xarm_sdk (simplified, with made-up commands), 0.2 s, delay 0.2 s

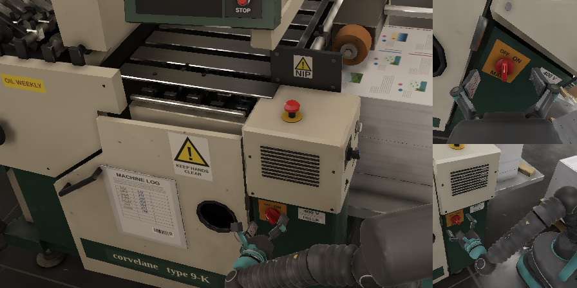R 330 585 646, 100 0 0, 0 -84 55, 96. Camera -757 188 1850, 70 34 -62, 37 -92 -9
arm.set_servo_cartesian([330.2, 584.6, 646.1, 89.9, -56.9, 90.1])
arm.set_gripper_position(850)

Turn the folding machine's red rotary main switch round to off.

arm.set_servo_cartesian([291.3, 584.2, 646.0, 89.9, -57.0, 90.1])
